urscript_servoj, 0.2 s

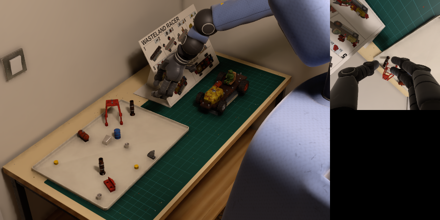R joints 104 47 -123 102 -38 -11 -12, 907 -263 143, 49 22 -85, -80 49 -34, 29, tips 0 -27 177, 15 25 178, -15 25 179. Torso joints 785. Base. Camera -299 648 1151, 63 -50 -59, -62 -78 -1
servoj([1.8220, 0.8272, -2.1454, 1.7844, -0.6621, -0.1916, -0.2054])
rq_move(206)
set_thumb([0.000, -0.027, 0.177])
set_index([0.015, 0.025, 0.178])
set_middle([-0.015, 0.025, 0.179])
set_torso([0.785])
set_base([0.000, 0.000, 0.0000])

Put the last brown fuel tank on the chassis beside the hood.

servoj([1.7937, 0.8036, -2.1330, 1.7348, -0.5781, -0.0740, -0.5667])
rq_move(207)
set_base([0.000, 0.000, -0.0001])
